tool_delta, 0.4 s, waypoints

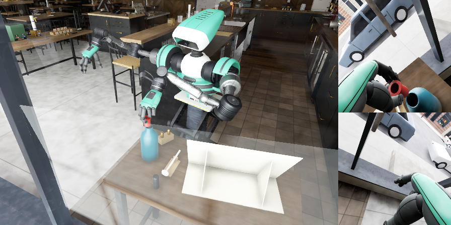R -449 465 1261, 0 100 0, -65 0 -76, 96, tips 15 -12 123, 24 105 124, 6 106 125, -10 40 66, -21 39 60. L -91 552 859, -1 100 -2, 52 2 86, 22, tips 16 -27 124, 24 -64 126, 6 -64 125, -10 -42 56, -22 -41 51. Base. Camera 802, 1 52 86, 100 -2 0

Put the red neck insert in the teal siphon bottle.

R500500501t500500500m499500500r500500500l500500500 L507519509499500500485t501488497i499507498m500505498r500500500l501501501 B500500500
